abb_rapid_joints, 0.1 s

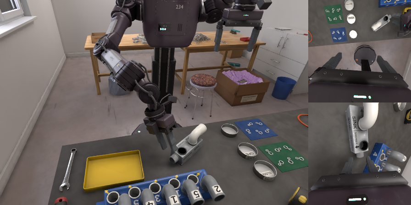R joints 59 18 -51 56 -65 -27 -29, 670 -63 72, 31 34 -88, 67 58 46, 40. L joints 146 25 -131 95 -75 47 148, 493 169 368, 0 0 -100, 0 -100 0, 110. Torso joints 743. Camera 1102 -152 543, -83 6 -55, 6 100 2
T_ROB_R: MoveAbsJ [58.9,17.9,-51.3,55.9,-64.8,-27.0,-29.4], vmax, fine, tool0;
T_ROB_R: g_MoveTo 39.5;
T_ROB_L: MoveAbsJ [145.6,25.2,-130.8,95.5,-75.1,46.9,148.3], vmax, fine, tool0;
T_ROB_L: g_MoveTo 110.0;
Set_torso [742.9];

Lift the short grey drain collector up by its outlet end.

T_ROB_R: MoveAbsJ [59.0,15.3,-52.9,50.6,-61.0,-25.8,-32.8], vmax, fine, tool0;
